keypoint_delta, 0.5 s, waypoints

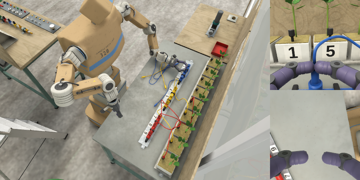R -116 1044 470, 6 100 -4, -63 7 77, 18, tips 0 -17 130, 0 17 131. L 416 1154 909, 86 2 -52, -52 0 -86, 0, tips 0 7 131, 0 -8 132. Base. Camera 2083, 0 85 52, 100 0 0

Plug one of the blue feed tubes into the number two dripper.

R500500500503499497497500504t500500500i500501500 L499505501499500500499500500t500474474i500538457 B500500500
